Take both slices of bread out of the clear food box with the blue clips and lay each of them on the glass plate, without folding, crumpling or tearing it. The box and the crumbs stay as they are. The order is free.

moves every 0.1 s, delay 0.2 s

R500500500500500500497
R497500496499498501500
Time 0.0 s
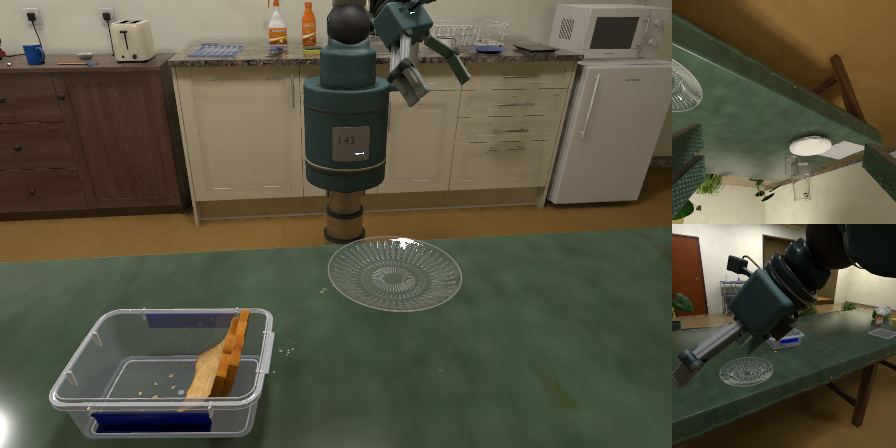C528 R560554507552572454571494570164e511386643

R492500489498496504495
R486500479496493507500
R482499472495490509496
R479499468494489510500
R478499467493489511500
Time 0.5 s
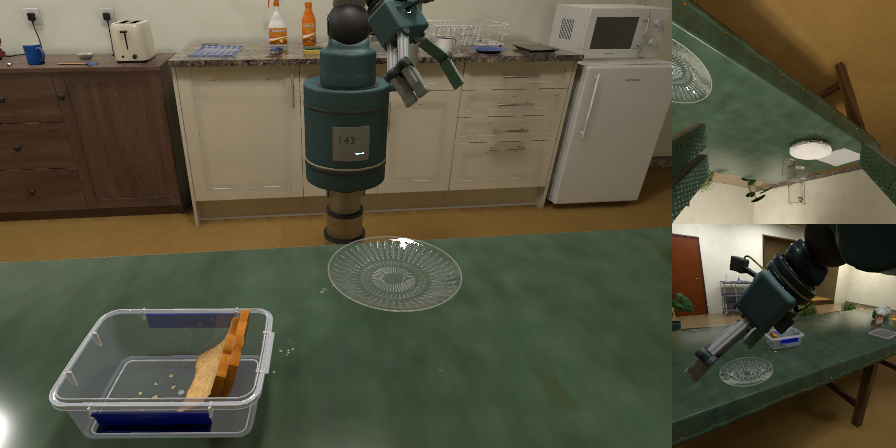C528 R556554501550574455565502576157e512386639

R477500466493488512500
R477500464493488512496
R477500465493488512500
R477500465493488512500
R477501465494488512500
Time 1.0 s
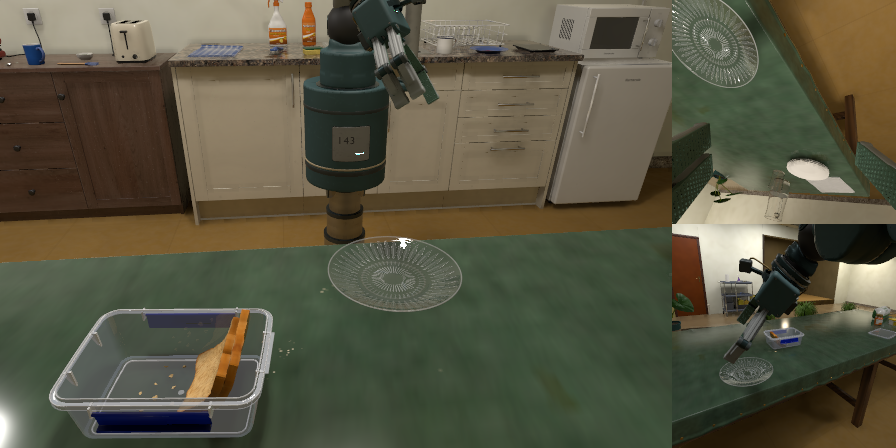C528 R543554482546578458541523588153e511387625

R477502465494488512495
R477502465494488512500
R477503465494488512500
R476504465494487511500
R476504465495487511496
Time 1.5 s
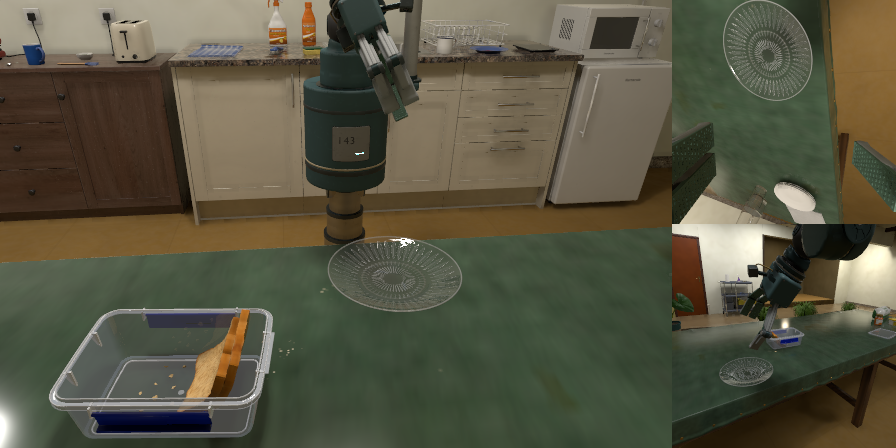C528 R530554462539583460511539591148e509389610

R477505464495487511500
R477506465495487511500
R476507465495487511500
R477507465496486511496
R477508464496486511500
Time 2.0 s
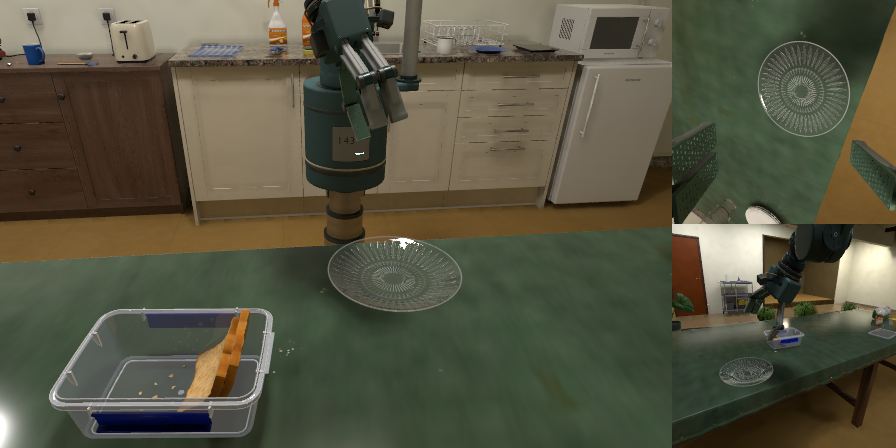C528 R516557443533587462477546586144e506394594

R476509464496487511500
R476511465496486511500
R477511465496486510497
R477512464497486510500
R476513464497486510500
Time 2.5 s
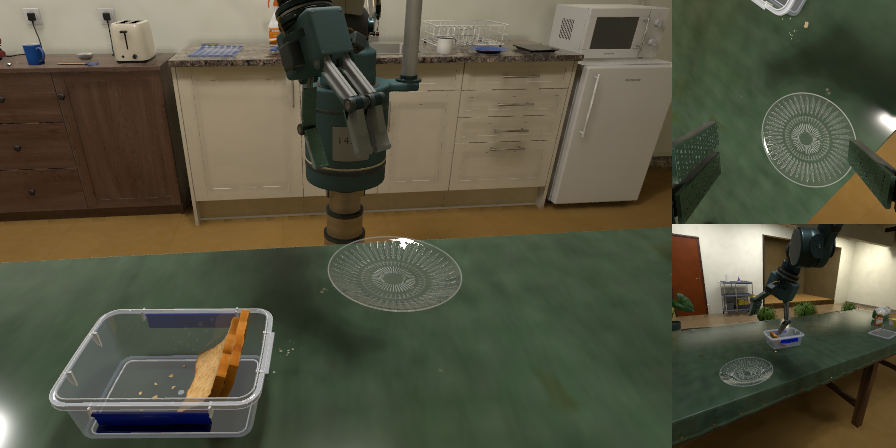C528 R503563423526590466445543572137e502402576

R476513464497486510500
R476513465498485510500
R477515464498485510500
R476516463498485510500
R476516464498485509500
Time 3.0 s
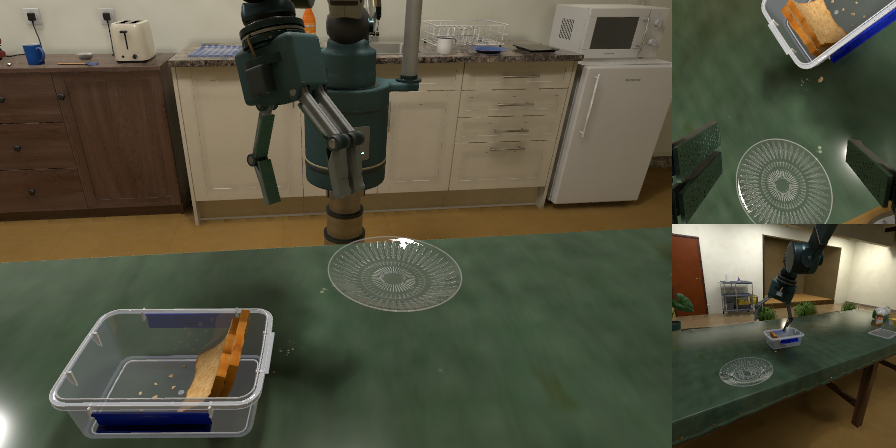C528 R489570403520593470420533550137e497413558

R476517464498485509500
R476517464499485509500
R476517464499485509500
R477517465499486508500
R479516468499487508500
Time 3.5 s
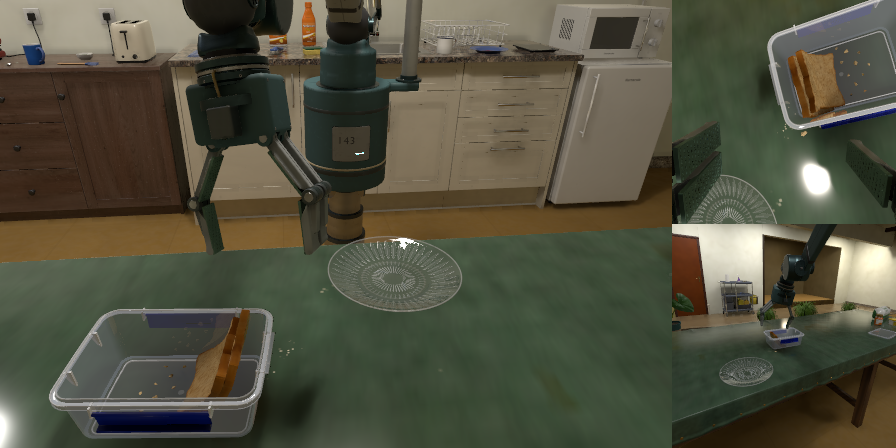C528 R475579382513596475404519522137e492429540

R483513474498489507500
R488509481498492505500
R493504490498496503500
R498502496
hold
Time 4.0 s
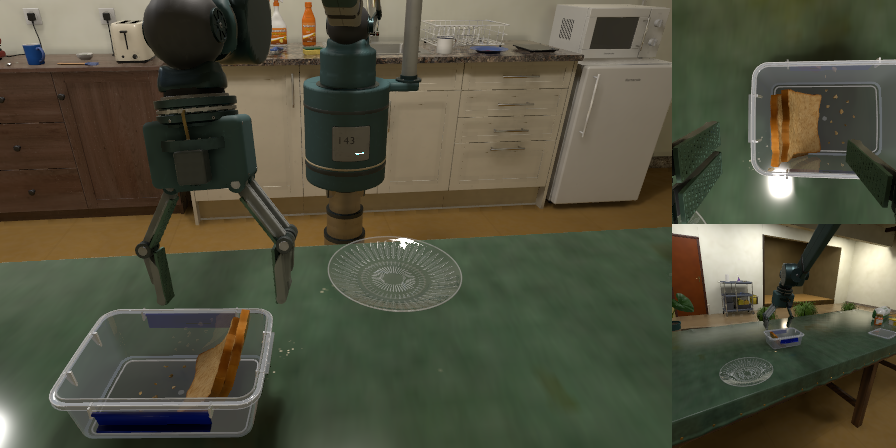C528 R466586368508597477400508500137e488444527

hold
R500501500501500500500
R501509499503500499500
R502520497505499497500
R502528497508499496500
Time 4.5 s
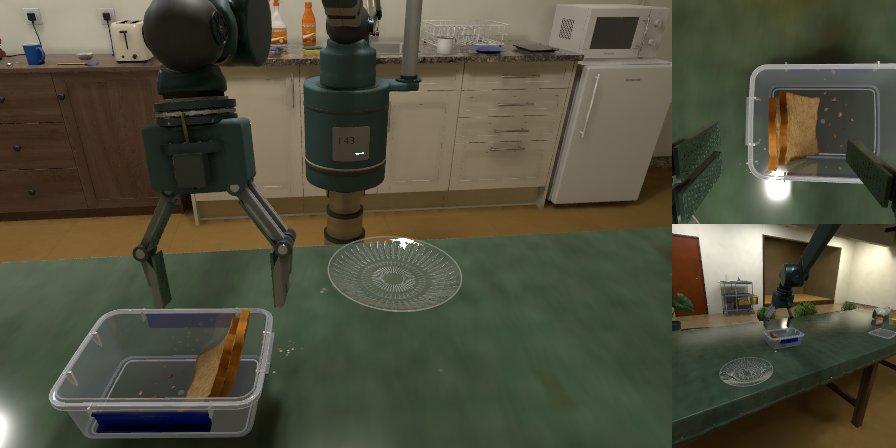C528 R465587368507597477400507500137e488445526

R502532497509499496500
R502531497507499497500
R501528498504499498500
R500525500
R500524500501500500495
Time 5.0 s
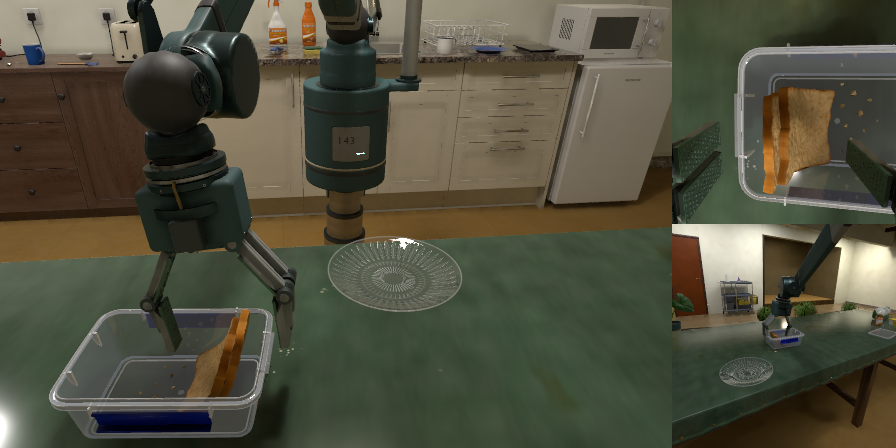C528 R467603366514599490401514499137e486461516

R500519500
R501514499501500500479
R501509499
R501507497500500500463
R502502497
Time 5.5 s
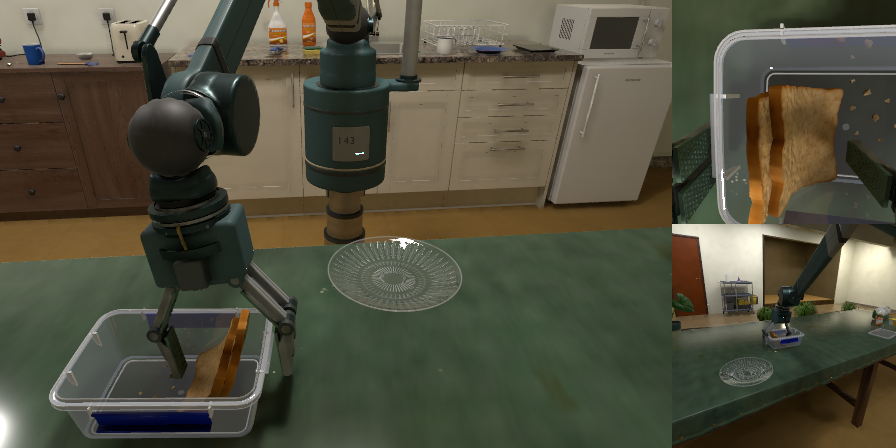C528 R467613366514599492401514499134e485469512

R505501497500500500500
R507501497500500500497
R508500498
R505499499
hold
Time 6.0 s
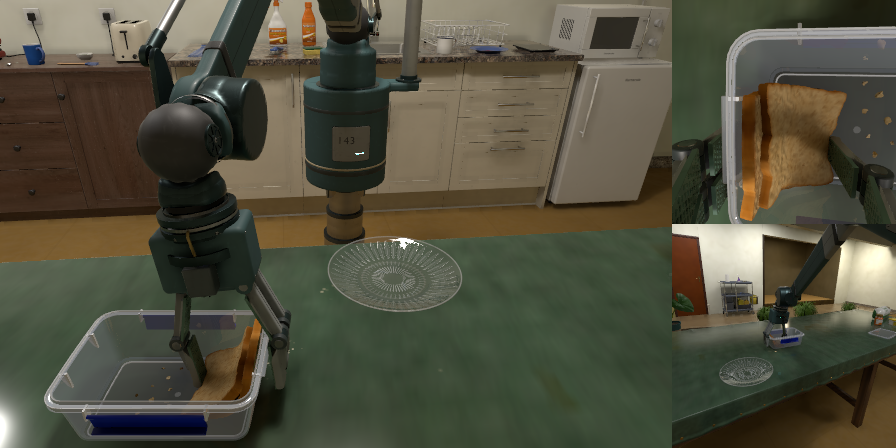C528 R469614365513599492401513499098e486470511

hold
hold
R503500500500500499480
R505499500
R506499500
R506499500
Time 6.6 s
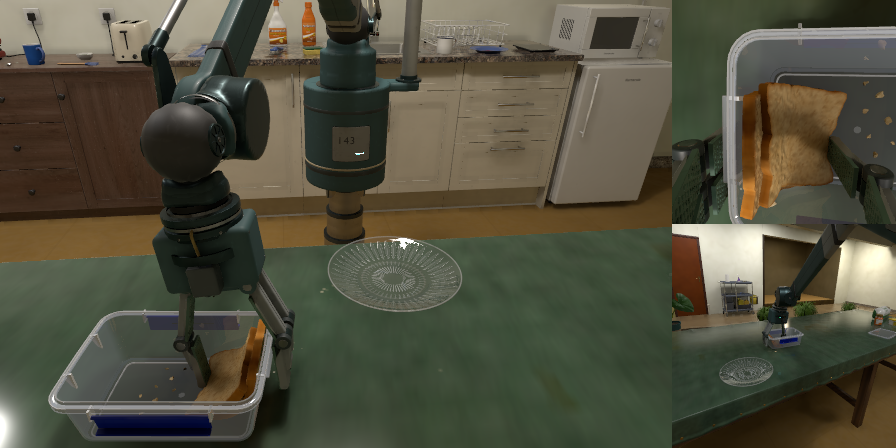C528 R470614364514599492401514499098e487470511

hold
hold
hold
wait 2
R504500500500500500483
R508499500
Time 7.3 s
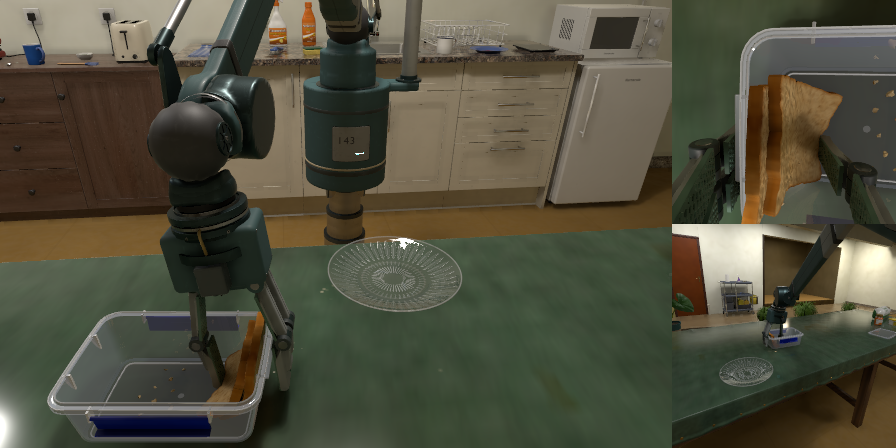C528 R473613364514599492401514499078e488470511

R506499500
hold
hold
hold
hold
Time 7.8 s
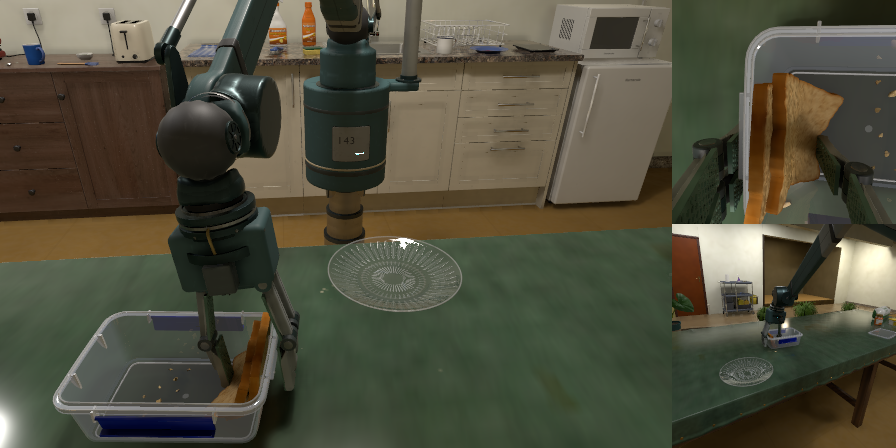C528 R475613364514599492401514499065e489469511

hold
R500500500500500500522
hold
hold
hold
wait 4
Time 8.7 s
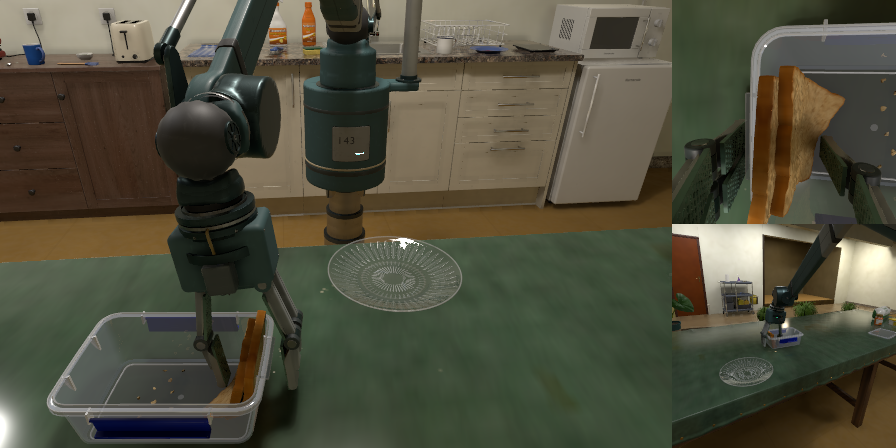C528 R475613364514599492401514499083e489469511

R500495500
R499487500
R498480500
R498477500
R498476501500500500497
R499476501
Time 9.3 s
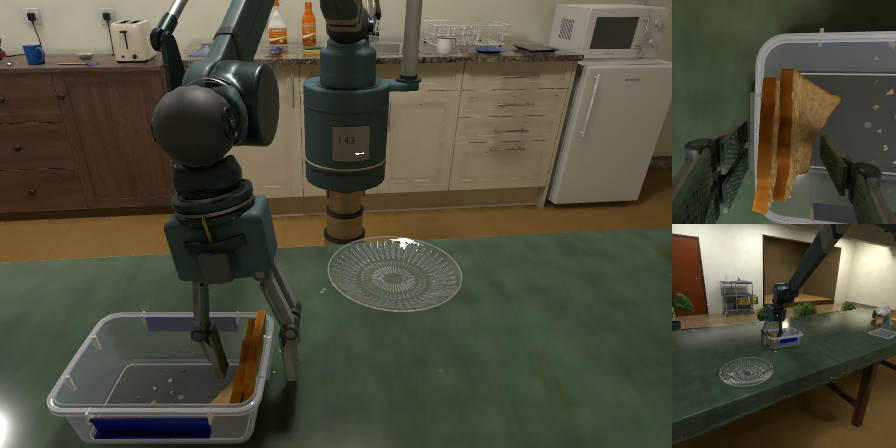C528 R474608364514599492401514499083e489467513

R498479501500500500474
R496485502501500500500
R495491501
hold
hold
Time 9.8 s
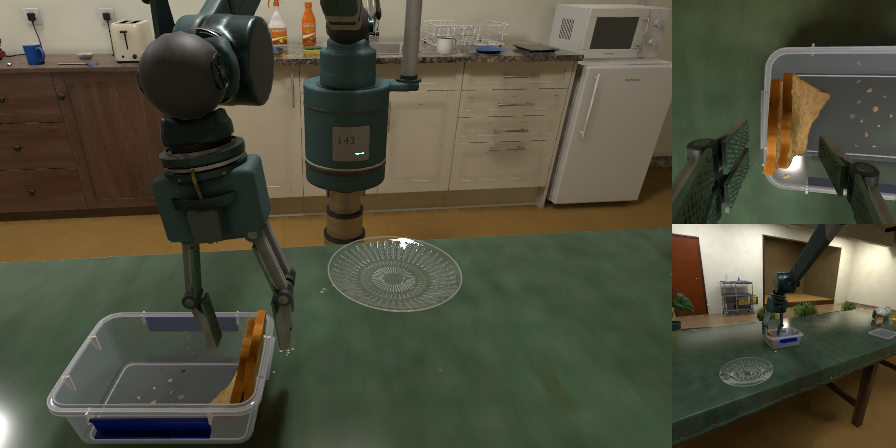C528 R473596365514599493401514499073e489461516

hold
hold
hold
R497499500500500500489
R494499500500500500479
R492499500
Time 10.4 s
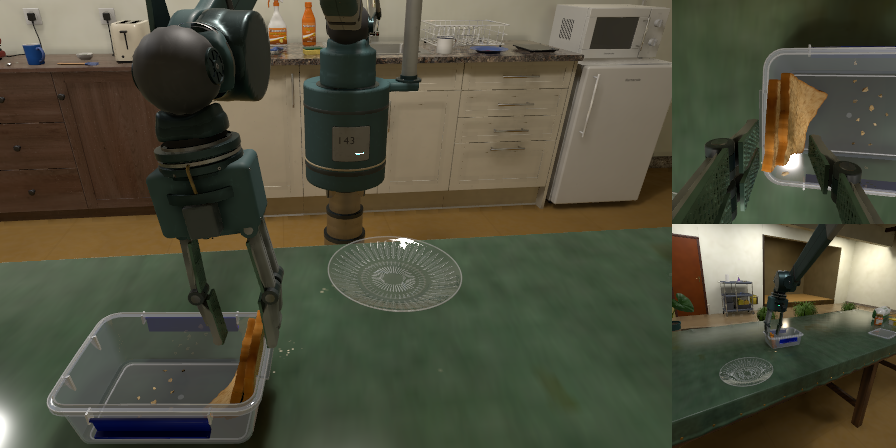C528 R472595365514599493401514499057e488461516

R492500500
R492501500
R493502500
R495504500
R498507500
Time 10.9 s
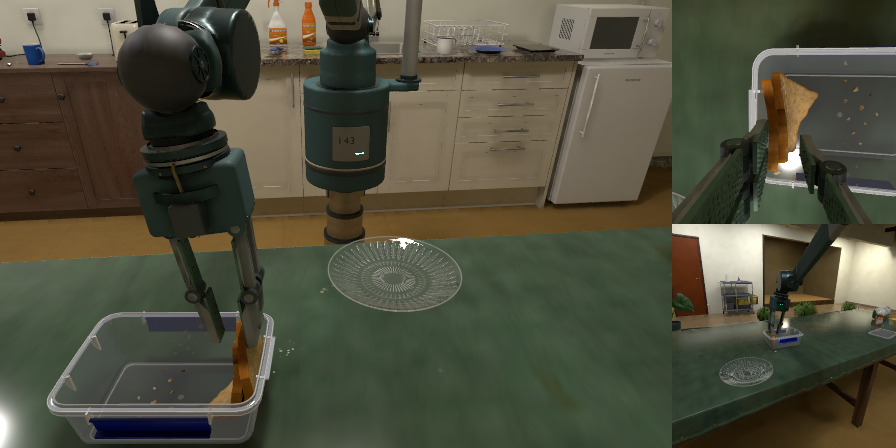C528 R468595365514599493401514499036e487461516

R500508500
R500507500
R501506500
R501506500
hold
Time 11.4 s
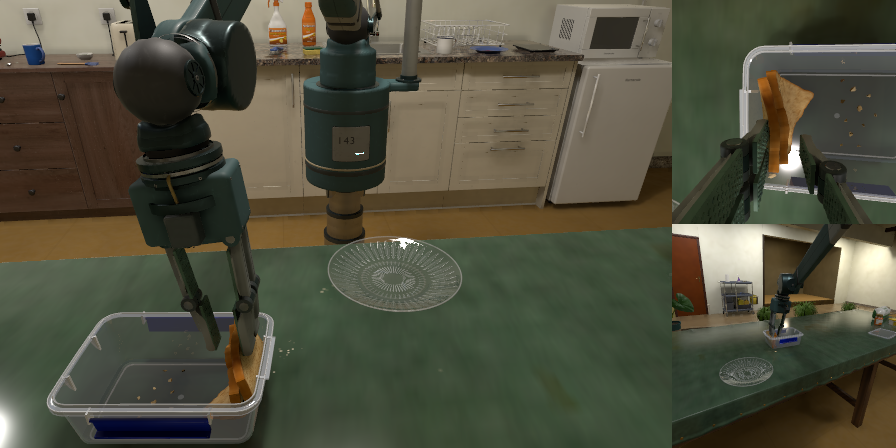C528 R467598365514599493401514499036e486463515

hold
hold
R500501500501500500491
hold
R500500499
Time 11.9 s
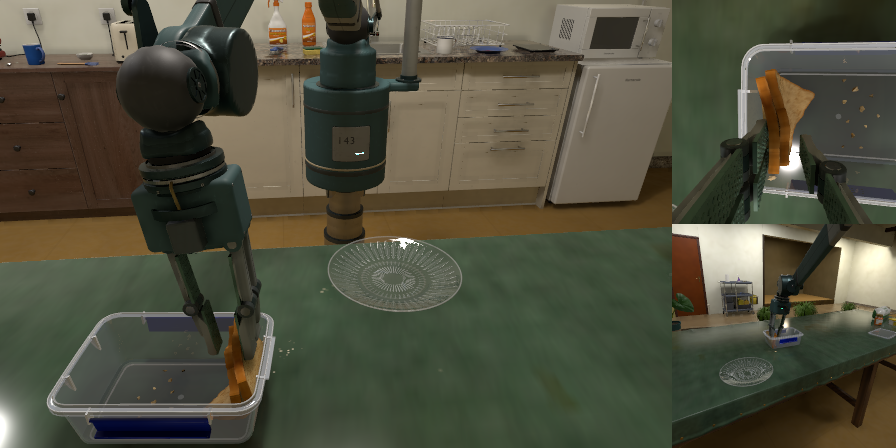C528 R467600365514599493401514499036e486464515

hold
hold
hold
R500500500500500501492
R501500500
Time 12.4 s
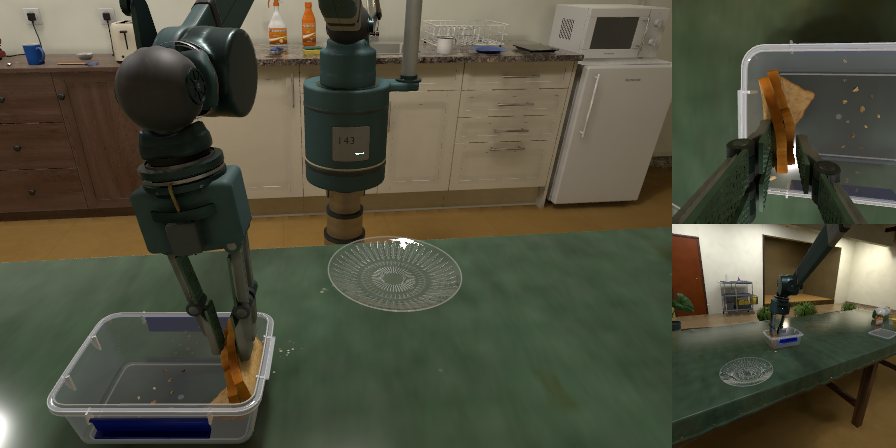C528 R467600365514599494401514499027e486464514

R503500500500500501493
R503500500500500502500
R504500500
R504500500500500501500
R503500500500500501500
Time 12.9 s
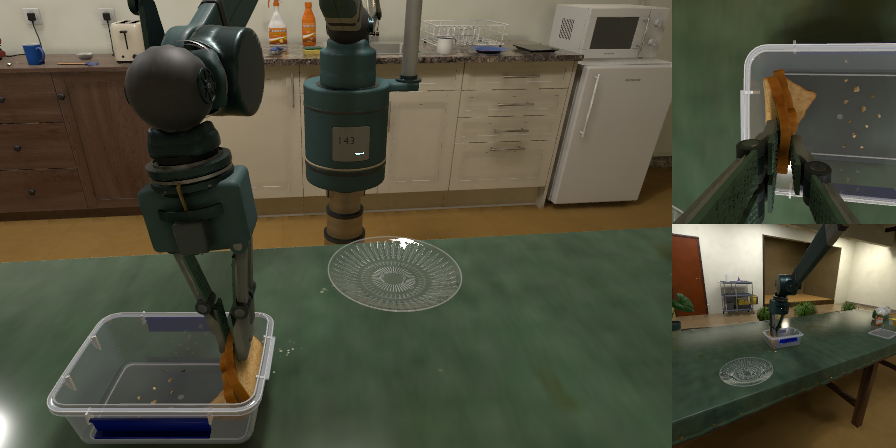C528 R468600365512599494401512499013e487464514

R503500500
hold
hold
hold
R499491500499500501500
R499482500498500503500
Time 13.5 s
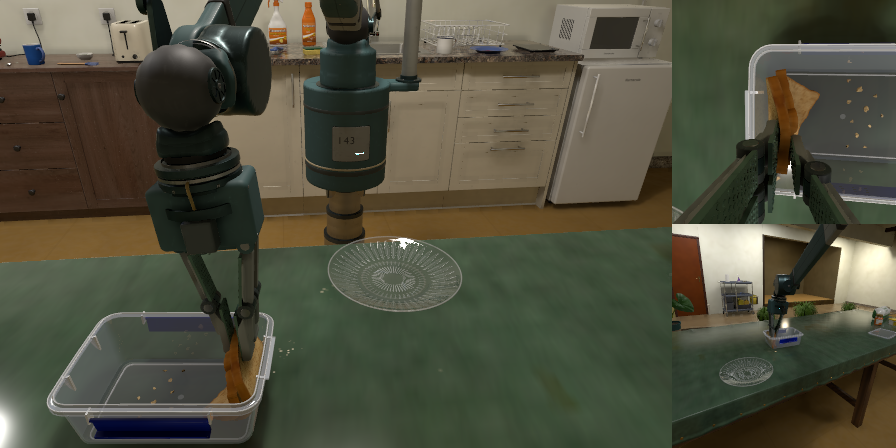C528 R470600365511599494401511500013e488463515

R499476500498500503500
R499475499498500503500
R498473500496500503500
R500470500494500503500
R499465499492500504500
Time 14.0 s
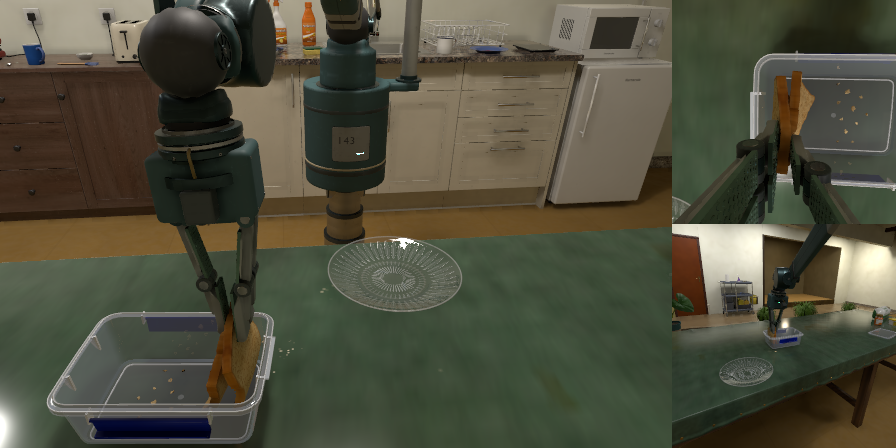C528 R469590365507599491400507499013e490457518

R500459499491500504500
R500459499490500504500
R500464499491501504500
R501473500493501503500
R500482500495500502500
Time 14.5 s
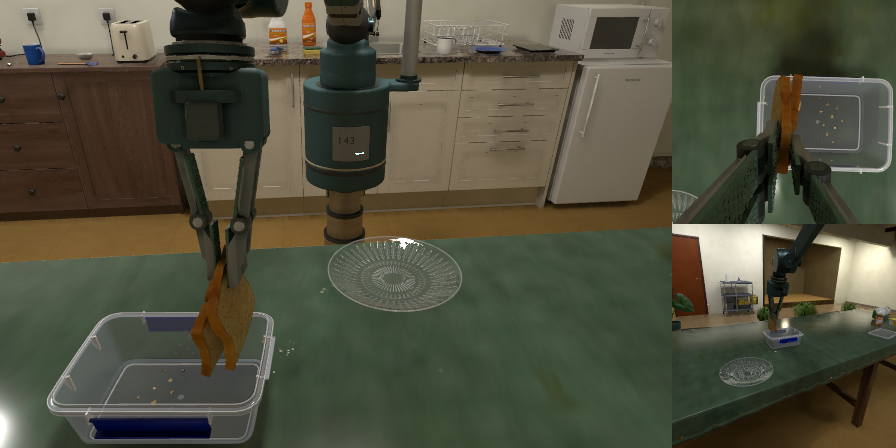C528 R469570364500597477400500499013e493440529

R500491500
hold
R500500499499500500500
hold
hold
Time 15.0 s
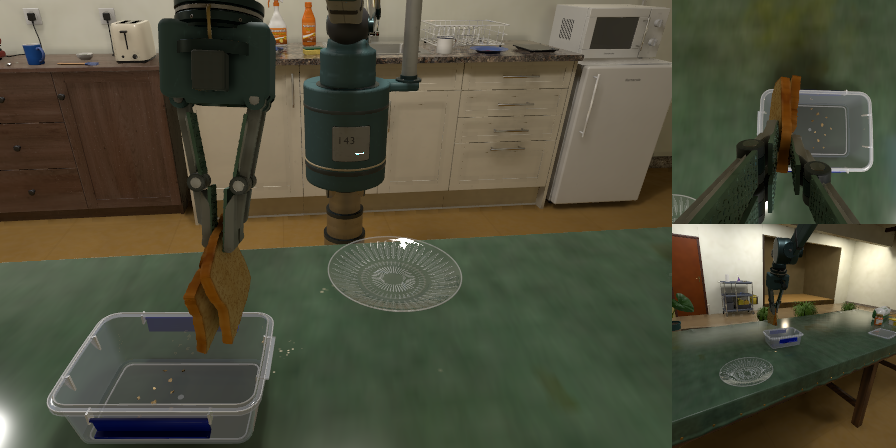C528 R469561364497595470400496499013e495433535

hold
hold
hold
R506501510500499501500
R513501520499497503500
R520501531499495504500
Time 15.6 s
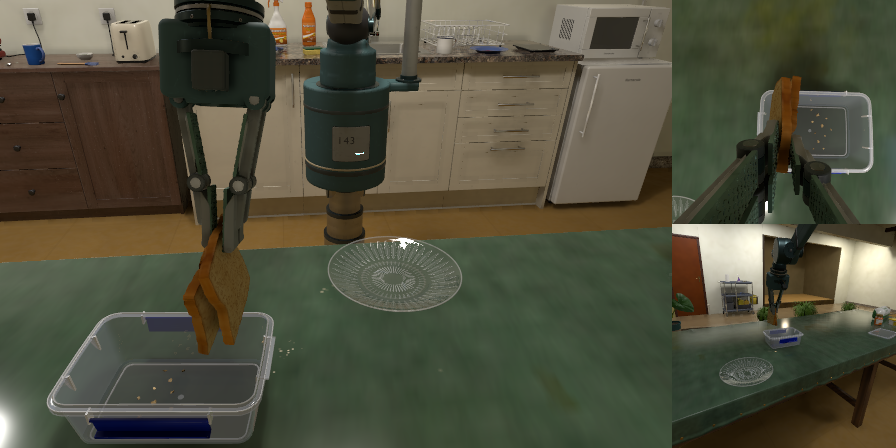C528 R469561365497595469400496499013e495433535

R525504538499494505500
R527506542499494506500
R528508544500494506500
R528510544501494506500
R528511544501494506500
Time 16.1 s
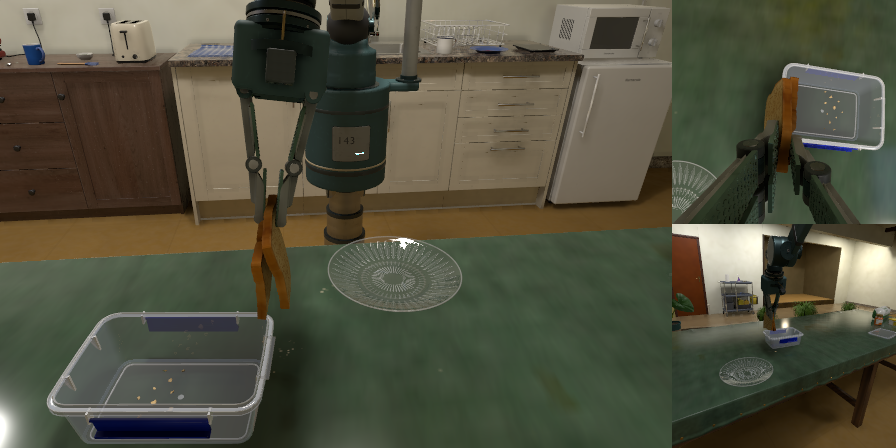C528 R482564384491593465402486490013e502420548

R528514543501493506500
R528516543501493505500
R527517542501494505500
R527518541501494505500
R525519538501495505500
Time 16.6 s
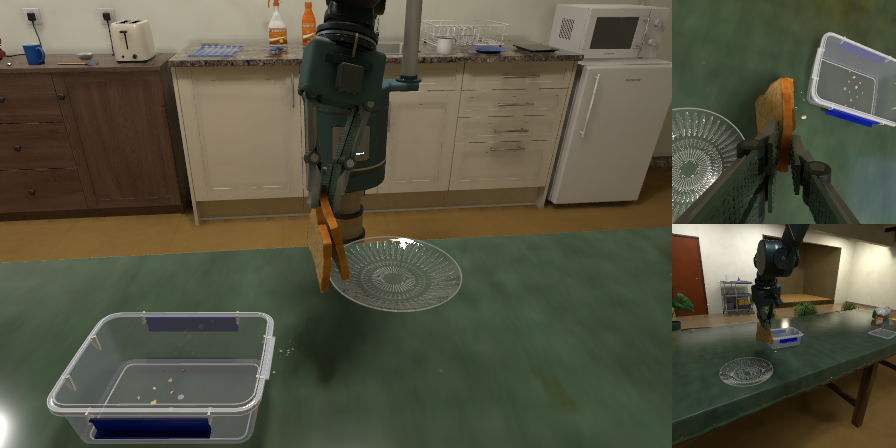C528 R498571408484591461406474478013e510410562

R522518534501495504500
R517515525502496503500
R510510517502498502500
R505505508
R502501502
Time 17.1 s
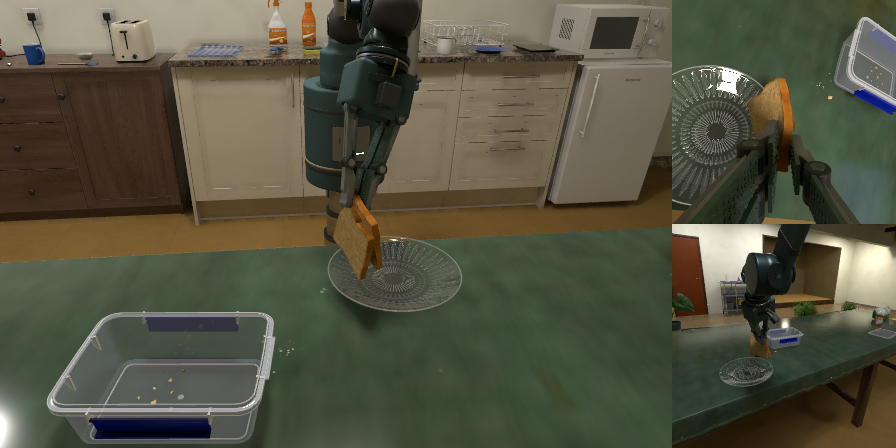C528 R509580427480588457411465470013e517406568

hold
hold
hold
hold
hold
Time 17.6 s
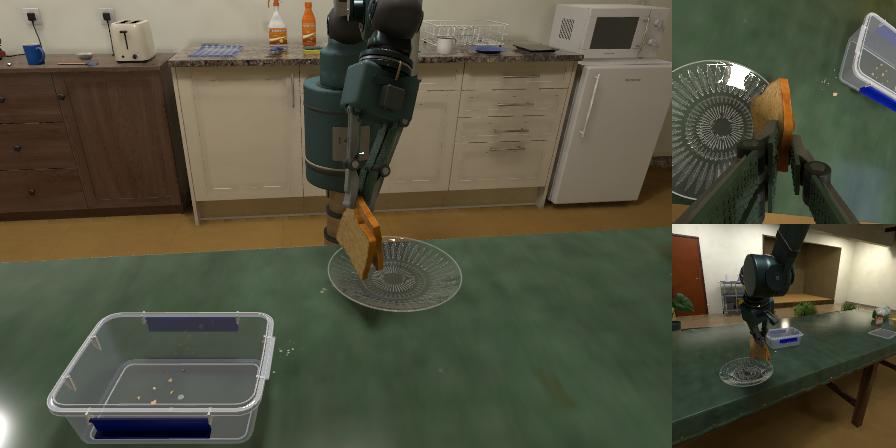C528 R510581428480589459411466470013e517406568

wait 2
R497506500499499503500
R495512499498499506500
R496515499497500507500
R498515500497501507500
R504514501498501507500
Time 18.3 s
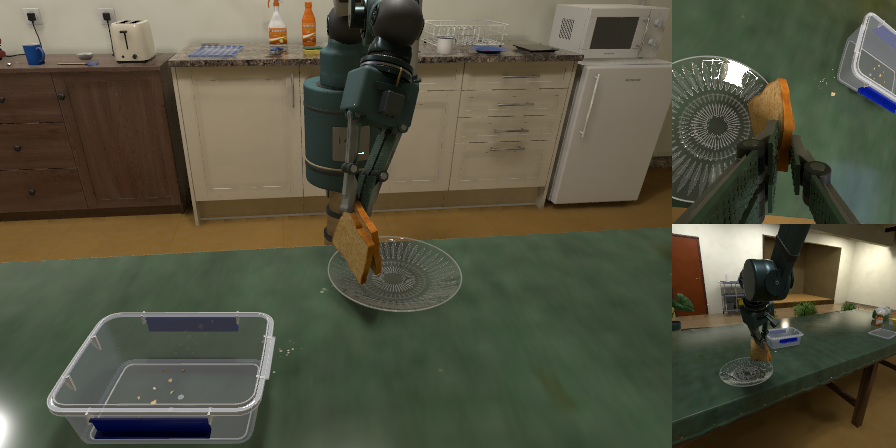C528 R509584427477587457413462469013e518408565

R510513503498500508500
R512512504498500508500
R513512505498500507500
R516511505498500507500
R519509507498500508500
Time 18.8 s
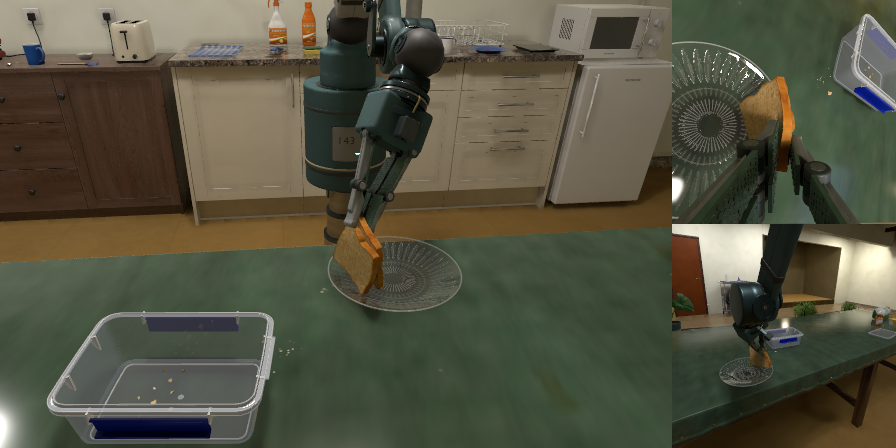C528 R512592429464580453419448472013e525413558

R521509508498501508500
R522509507498501508500
R522509507498501508500
R521510507499501507500
R519510506499501507500
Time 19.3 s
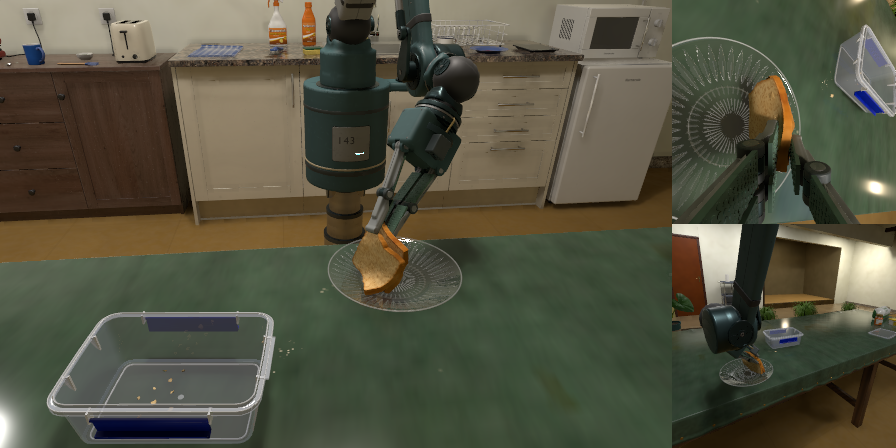C528 R523597432452571448428435476013e537420552

R518511506500501506500
R516511506500501505500
R513511504500501504500
R511512503500501503500
R509511503500501503500
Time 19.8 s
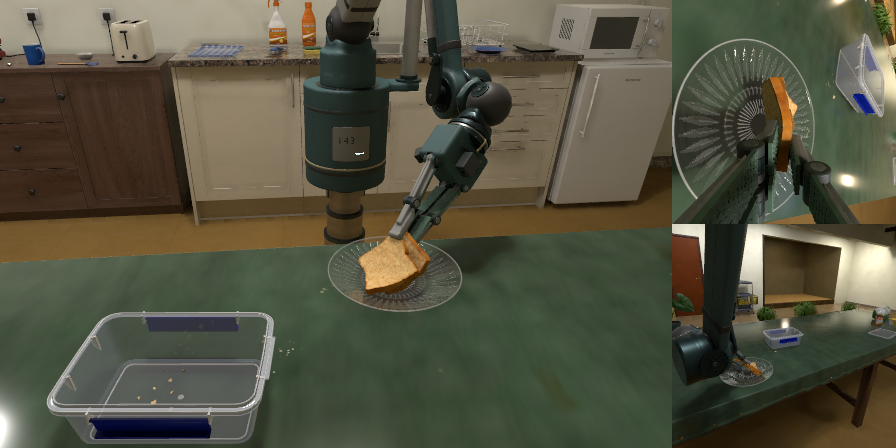C528 R533603436443563447437425479013e549428546

R509510503500501503500
R507509502501501502500
R504506501
R501502501500500500500
hold
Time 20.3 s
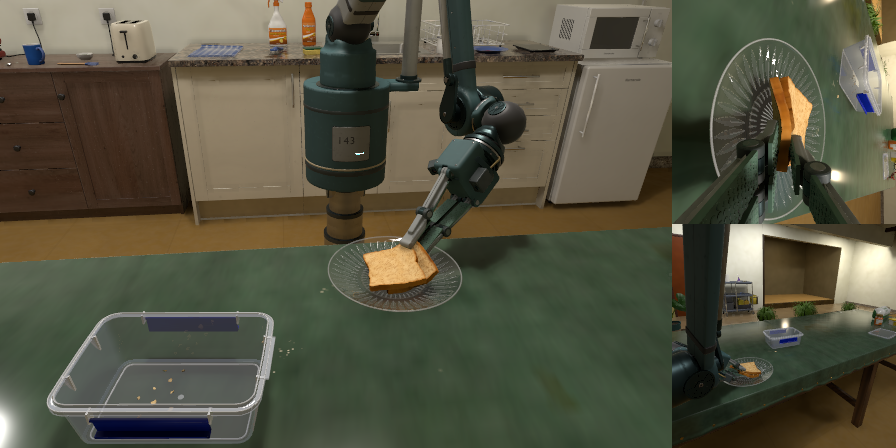C528 R538609437439559447442421480013e556435542

hold
R499498499501500500518
R499496499500500500519
R500496500
R501496501500500500521
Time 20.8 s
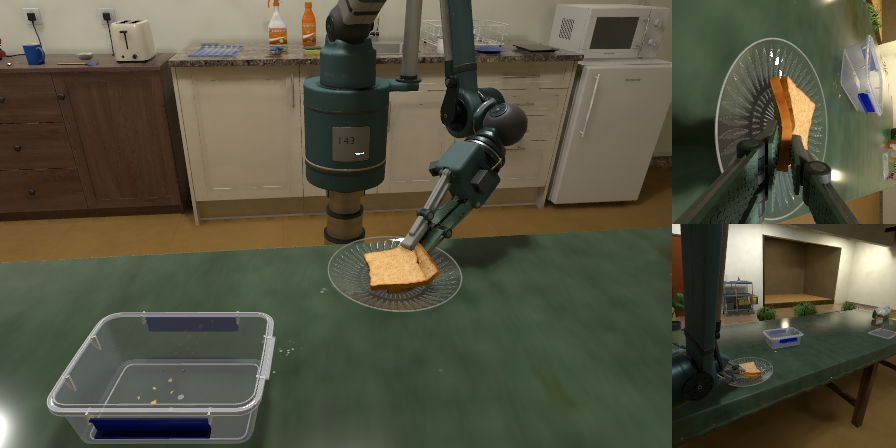C528 R539609437438559448442421479013e557436541

R506495502
R512494504500500499521
R515494505
R514493505501500498510
R512488504502500496500
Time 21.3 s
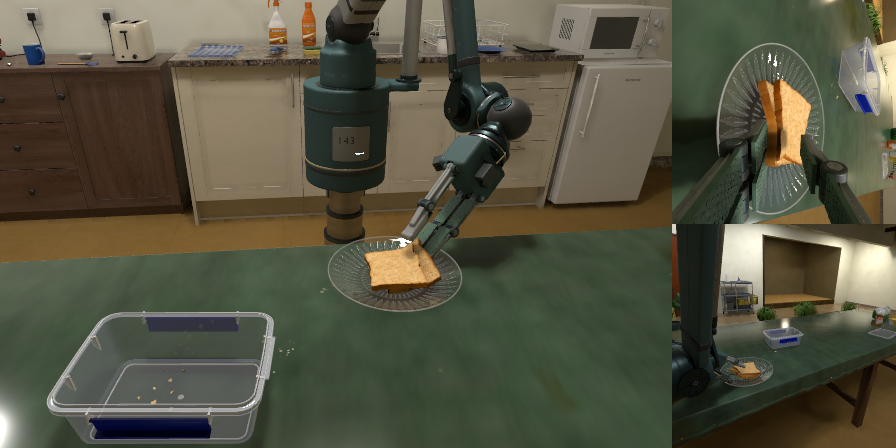C528 R541606438439559448441422480041e557433544

R509480504502499493514
R507473503502499489500
R504468503503499486518
R498466502503498485500
R492465502503498483517
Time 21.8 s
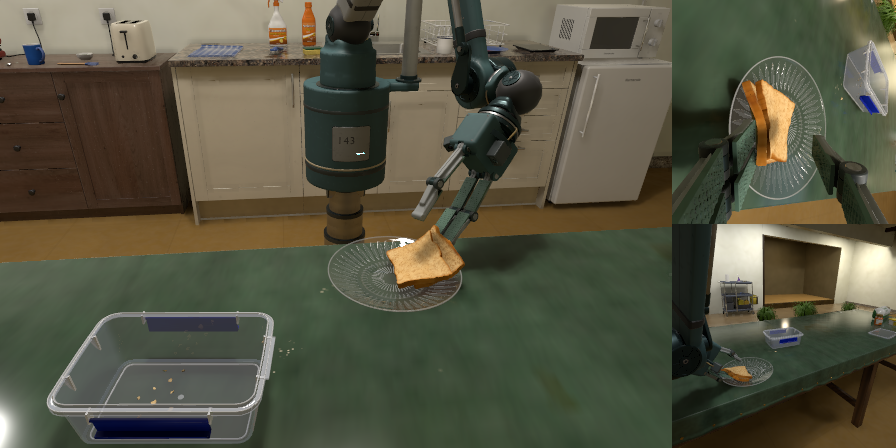C528 R547597441445567450433429477066e553423554

R489464502503498482500
R488464501503498483507
R488467501502498484500
R489471501502498485500
R491478501501499489500
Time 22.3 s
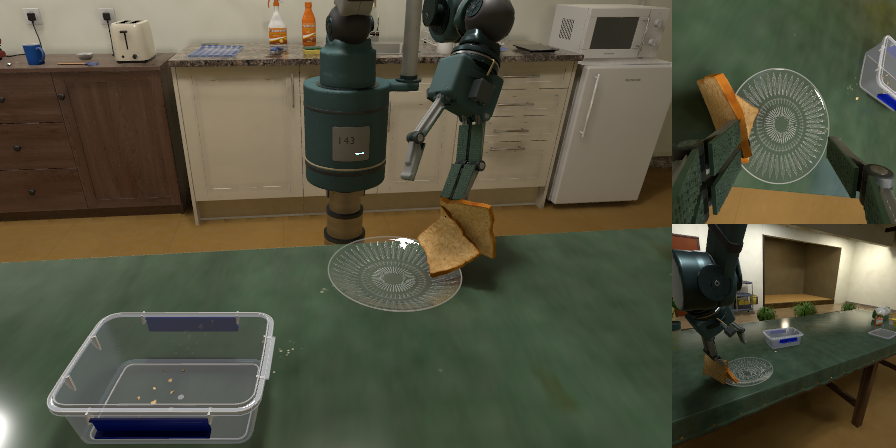C528 R544577442470585456415455471100e534403576

R494486500500499493500
R497493499
R498498500499500499500
hold
hold
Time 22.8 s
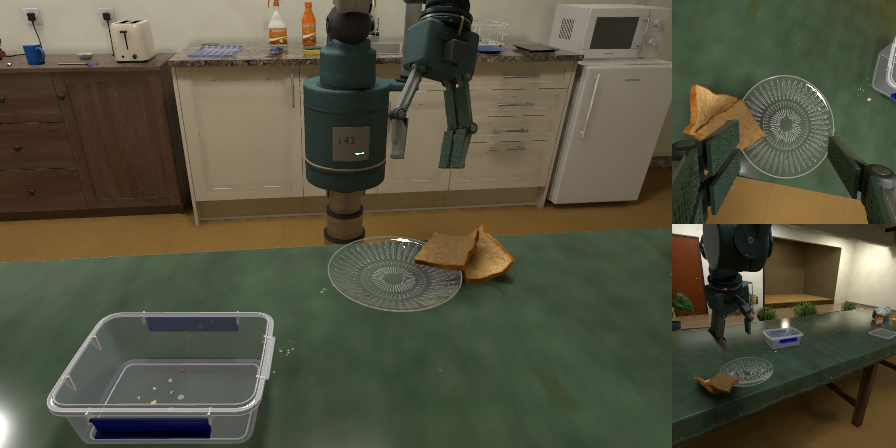C528 R540567442487590458409472468100e524397587

hold
hold
R501503499502499498483
R501506497504499495470
R501510495507499492500
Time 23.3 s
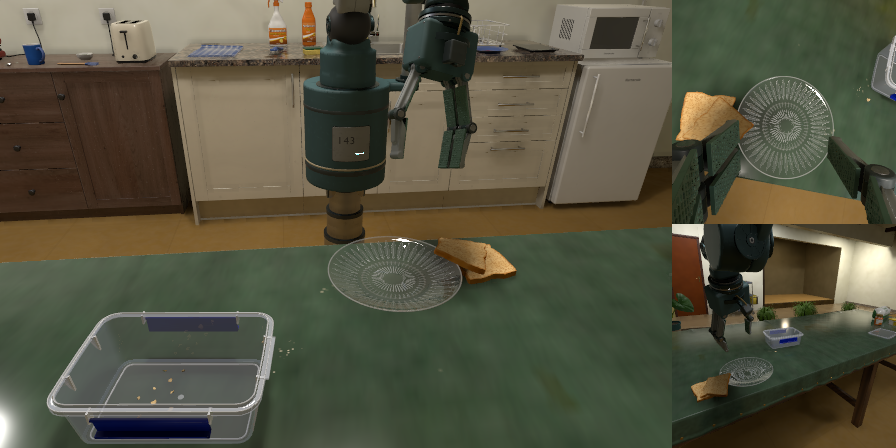C528 R540567442487590458409472469100e524397587

R502512495509498490460
R502513494510497488474
R502514495510497487486
R502516495511497487500
R503517494511497487497
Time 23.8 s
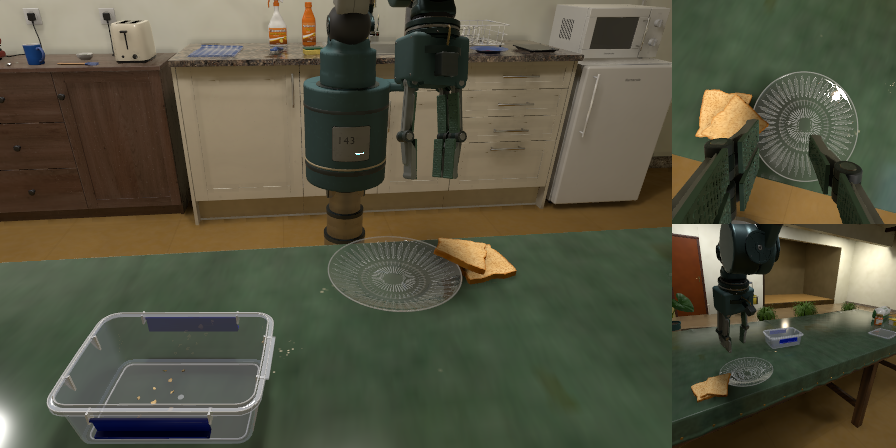C528 R541572440503595470408491463058e521400579

R502518493510497488500
R502520494510497489497
R502523495510497489500
R502524495509498489500
R502524494508498490500
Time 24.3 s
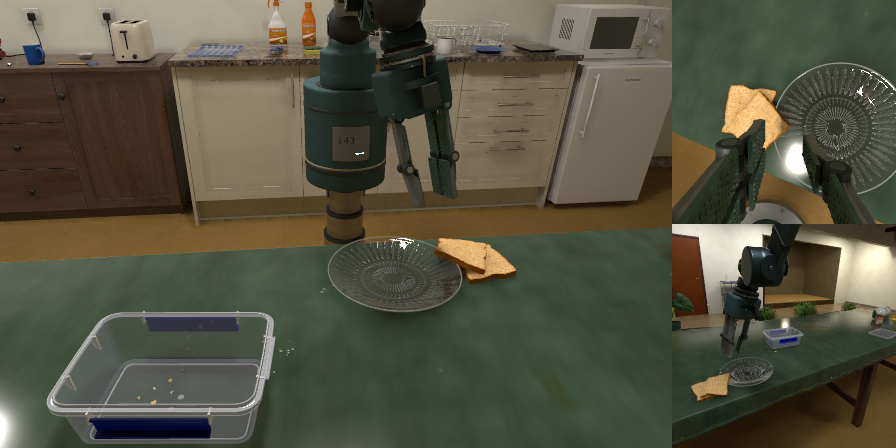C528 R542582437526596489411520459043e516410562

R502524494508498491500
R501520496507498493500
R501513498505498496500
R501506499502499498500
R500502499
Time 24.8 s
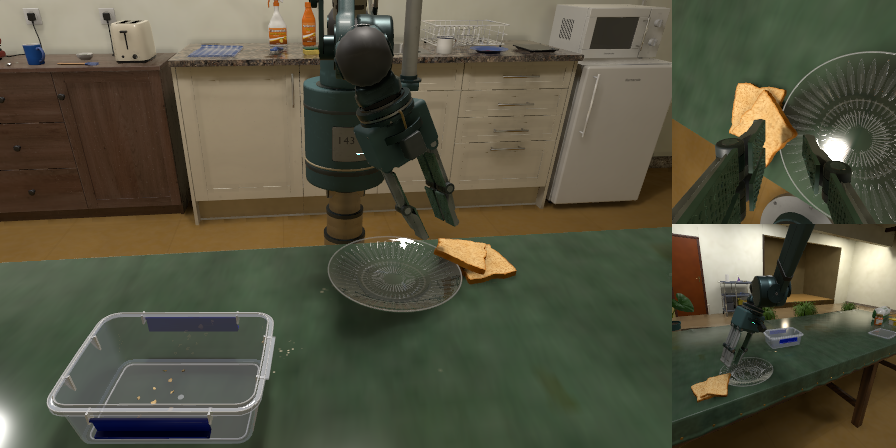C528 R544595434543590505418542460043e511423544

hold
hold
R502506501
R504513502
R505516502
